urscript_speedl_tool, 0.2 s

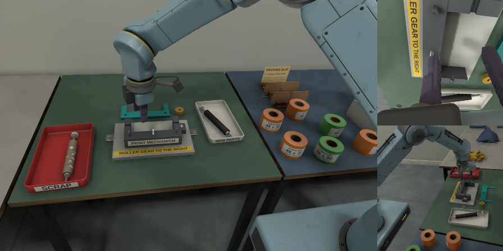R -92 408 516, 1 100 0, -48 0 88, 44. Camera 510, 4 64 77, 100 -7 0

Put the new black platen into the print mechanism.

speedl(in_tool([-0.164, 0.006, -0.003, 0.00, 0.01, 1.18]), a=5)
rq_move(99)
